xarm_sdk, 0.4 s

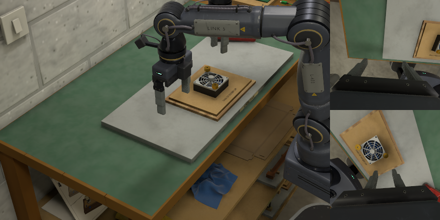R 466 128 147, 0 0 -100, 97 -24 0, 40. L 332 470 190, 0 0 -100, 17 -99 0, 100. Base. Camera -466 1275 986, 58 -56 -59, -71 -70 -4
right.set_servo_cartesian([466.0, 128.1, 147.3, 180.0, -0.1, 76.2])
right.set_gripper_position(312)
left.set_servo_cartesian([332.4, 470.2, 189.9, 179.9, 0.2, 9.6])
left.set_gripper_position(775)
base.move(0.0, 0.0, 0.0)

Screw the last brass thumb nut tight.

right.set_servo_cartesian([431.4, 44.7, 175.3, 180.0, 0.0, 76.2])
left.set_servo_cartesian([332.4, 470.2, 189.9, 180.0, 0.2, 9.6])
base.move(0.1, -0.1, 0.0)
